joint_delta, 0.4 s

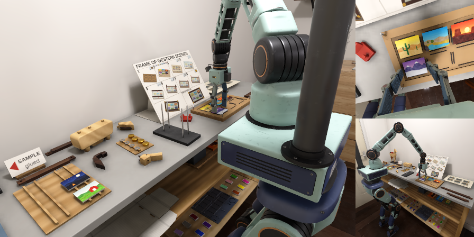R joints 43 46 1 98 -1 36 -41, 418 -346 46, 1 0 -100, 1 -100 0, 77. Torso joints 384. Base. Camera -164 573 477, 62 -66 -41, -75 -66 -6

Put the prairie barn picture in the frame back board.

R427438497590505474568508
